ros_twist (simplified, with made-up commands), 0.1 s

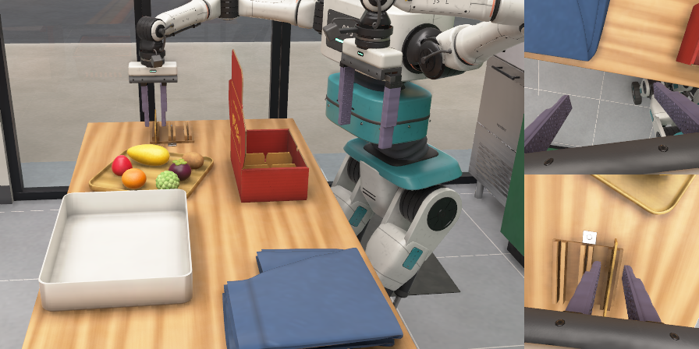R 539 -340 57, 0 0 -100, 95 -32 0, 34. L 339 365 249, 0 0 -100, 0 -100 0, 128. Base. Camera 1058 1345 691, -41 -81 -41, -90 44 3

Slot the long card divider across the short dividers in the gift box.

right_twist: {linear: {x: -0.001, y: 0.002, z: -0.021}, angular: {x: 0.00, y: 0.00, z: 0.00}}
right_gripper: {position: 0.034}
left_twist: {linear: {x: 0.000, y: 0.000, z: 0.000}, angular: {x: 0.00, y: 0.00, z: 0.00}}
left_gripper: {position: 0.128}
cmd_vel: {linear: {x: 0.000, y: 0.000}, angular: {z: 0.00}}
